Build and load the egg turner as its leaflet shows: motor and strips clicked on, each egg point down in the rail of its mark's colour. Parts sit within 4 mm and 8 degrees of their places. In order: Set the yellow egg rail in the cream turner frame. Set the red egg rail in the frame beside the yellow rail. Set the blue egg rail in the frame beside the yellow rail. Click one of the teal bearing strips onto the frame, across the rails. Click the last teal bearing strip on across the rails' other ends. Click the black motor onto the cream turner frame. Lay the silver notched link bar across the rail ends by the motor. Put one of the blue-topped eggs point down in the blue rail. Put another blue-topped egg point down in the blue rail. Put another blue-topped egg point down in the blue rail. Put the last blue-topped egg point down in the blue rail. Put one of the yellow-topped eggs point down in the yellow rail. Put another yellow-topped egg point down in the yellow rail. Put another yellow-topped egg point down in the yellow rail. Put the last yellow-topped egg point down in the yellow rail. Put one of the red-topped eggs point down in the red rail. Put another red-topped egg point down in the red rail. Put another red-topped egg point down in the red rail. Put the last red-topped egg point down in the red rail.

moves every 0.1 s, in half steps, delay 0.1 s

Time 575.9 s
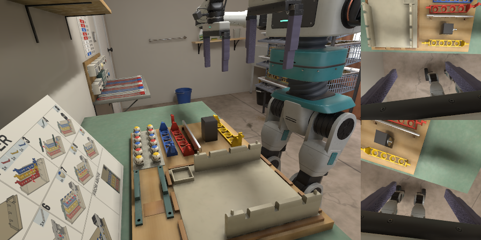C523 R534541476500600500462500592128e530490549 L557527400500600500462500592128e622478365

hold
B505500497
B517500488
B533499477
R494504500 B546499469
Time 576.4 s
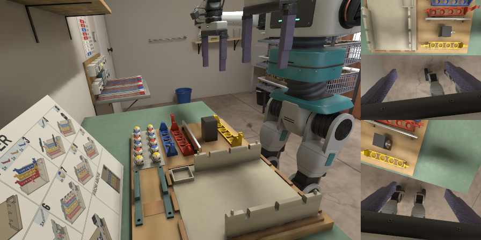C523 R527541477499600500465500594128e526490550 L548527400499600500465500594128e611478364

B551499465
L497500501 B549499466
B541499472
B528499481
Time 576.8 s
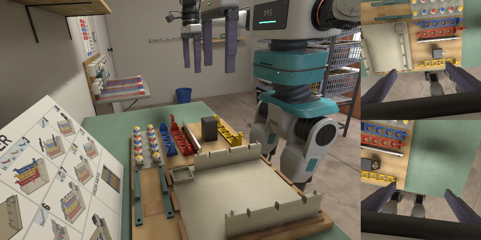C523 R505541481500600500475500597128e512490554 L518528403500600500475500597128e578478360

R503498499 L504500499 B512499491
L507498498 B501500490
B497500477
R501500503 L499498502 B498500460
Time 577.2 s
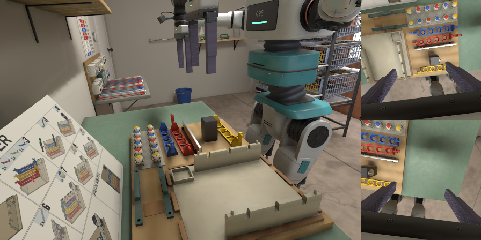C523 R503541485500600500479500598128e512490558 L513527407500600500479500598128e570478362

B500500446
B501500437
L499500502 B501500434
R502498501 B500500435
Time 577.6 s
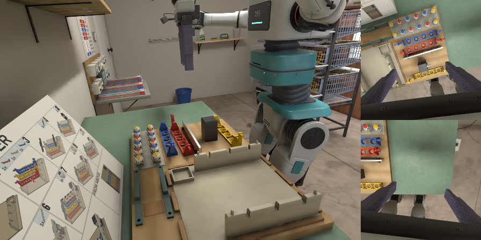C523 R505541506500600500497500600128e527490576 L500527427500600500497500600128e548478372

B500500441
B500500451
L501500498 B500500465
R499500497 L501500496 B500500482
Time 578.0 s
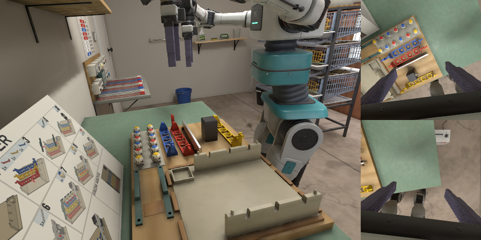C523 R509541522500600500513500599128e542490588 L492527445500600500513500599128e531478383

L501500496
R499500497
L501500498
hold
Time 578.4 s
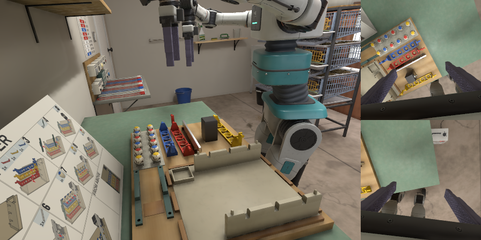C523 R509541523500600500513500599128e543490588 L492527445500600500513500599128e531478383

hold
hold
L501498498
L508486496500494500500
L519480494500484500460
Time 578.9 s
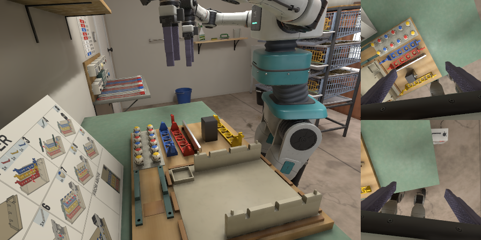C523 R509541523500600500513500599128e543490588 L493526445500600500512500599128e531477383

L539508486500462500460
L556544479500440500460
L561560477500428500500
L558562480501424498460
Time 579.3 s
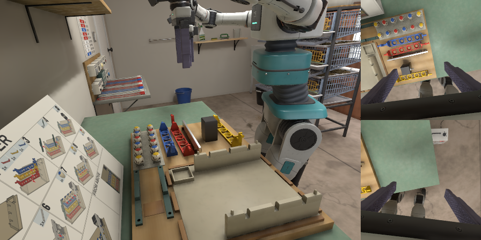C523 R509541523500600500513500599128e543490588 L505535440499600500465500594090e537480375

L553560483501424498460e532516464
L551558482501424498462
L549556481501422498500
L549556481501422498500
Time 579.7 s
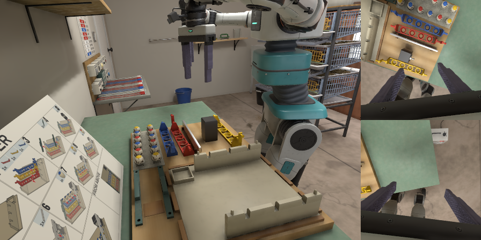C523 R509541523500600500513500599128e543490588 L515546437500600500423500564069e543484368

L549560481500424500500
L551562482500424500500
L555566481501424498500
L556572479501428498500
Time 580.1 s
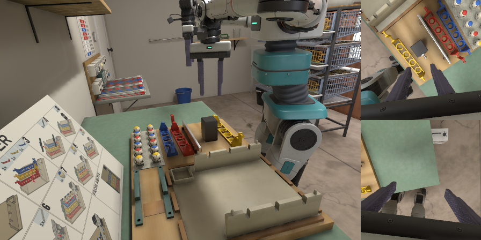C523 R509541523500600500513500599128e543490588 L526560433500600500401500512050e550490362

L549580481500442500500e534522476
L539584484500456500500
L527570490500476500500
L516552497
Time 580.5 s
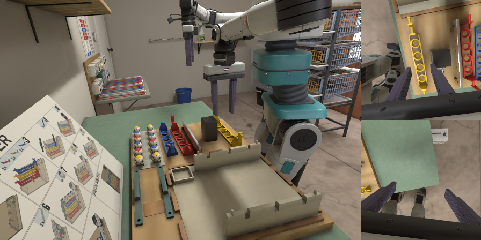C523 R509541523500600500513500599128e543490588 L535577430500600500402500478050e555496359

L506528500
hold
hold
hold
hold
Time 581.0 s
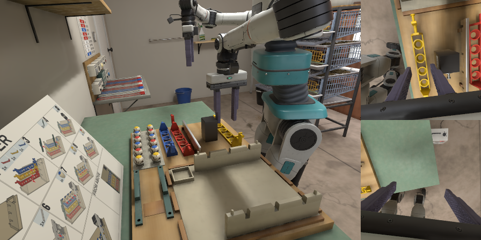C523 R509541523500600500513500599128e543490588 L536580430500600500402500478050e555497359

L498514499
L498532499
L500546500
L501550498
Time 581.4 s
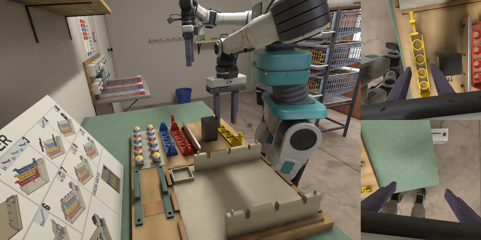C523 R509541523500600500513500599128e543490588 L536588429500600500402500478050e554499360

L500544500
L500532500
L500518500
hold
